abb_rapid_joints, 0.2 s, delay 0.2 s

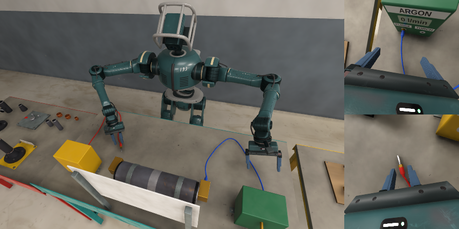R joints 95 61 -112 106 -100 49 -163, 507 -255 45, 35 22 -91, 52 -85 -1, 32. L joints 114 78 -115 91 -106 68 -165, 511 538 157, 42 25 -87, 3 -97 -26, 110. Torso joints 393. Base. Camera 988 319 918, -65 -27 -71, -31 95 -7
T_ROB_R: MoveAbsJ [94.9,60.6,-111.9,106.0,-99.6,48.5,-162.7], vmax, fine, tool0;
T_ROB_R: g_MoveTo 31.7;
T_ROB_L: MoveAbsJ [114.1,78.4,-114.7,91.5,-106.3,67.8,-165.0], vmax, fine, tool0;
T_ROB_L: g_MoveTo 109.6;
Set_torso [393.4];
Set_base [0.0,0.0,0.0];

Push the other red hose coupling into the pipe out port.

T_ROB_R: MoveAbsJ [91.3,59.4,-112.8,104.4,-102.7,45.1,-161.5], vmax, fine, tool0;
Set_base [-0.1,0.0,0.0];
